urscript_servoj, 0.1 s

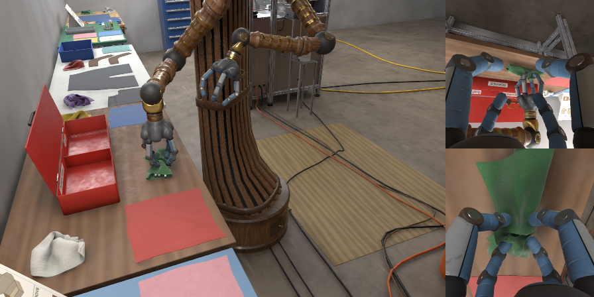R joints -3 -43 75 109 42 -94 -65, -48 -682 890, 0 0 -100, 100 5 0, 47, tips 0 -33 178, 33 0 179, 0 33 179, -34 0 178. L joints -21 51 -99 120 34 -71 -16, 28 -361 1050, -21 -53 -82, 87 27 -40, 79, tips 0 50 179, 50 0 179, 0 -50 179, -50 0 179. Torso joints 532. Base. Camera 726 -1552 1599, -42 75 -51, 88 47 -3
servoj([-0.0600, -0.7585, 1.3018, 1.9063, 0.7295, -1.6324, -1.1378]) # right
rq_move(194) # right
set_thumb([0.000, -0.033, 0.178]) # right
set_index([0.033, 0.000, 0.179]) # right
set_middle([0.000, 0.033, 0.179]) # right
set_ring([-0.034, 0.000, 0.178]) # right
servoj([-0.3749, 0.8821, -1.7308, 2.0931, 0.5990, -1.2453, -0.2733]) # left
rq_move(151) # left
set_thumb([0.000, 0.050, 0.179]) # left
set_index([0.050, 0.000, 0.179]) # left
set_middle([0.000, -0.050, 0.179]) # left
set_ring([-0.050, 0.000, 0.179]) # left
set_torso([0.532])
set_base([0.000, 0.000, 0.0000])

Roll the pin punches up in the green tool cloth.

servoj([-0.0594, -0.7570, 1.2986, 1.8997, 0.7265, -1.6254, -1.1398]) # right
rq_move(186) # right
set_thumb([0.000, -0.036, 0.178]) # right
set_index([0.036, 0.000, 0.179]) # right
set_middle([0.000, 0.036, 0.179]) # right
set_ring([-0.036, 0.000, 0.178]) # right
set_thumb([0.000, 0.049, 0.179]) # left
set_middle([0.000, -0.049, 0.179]) # left
set_ring([-0.049, 0.000, 0.179]) # left
set_base([0.000, 0.000, -0.0002])
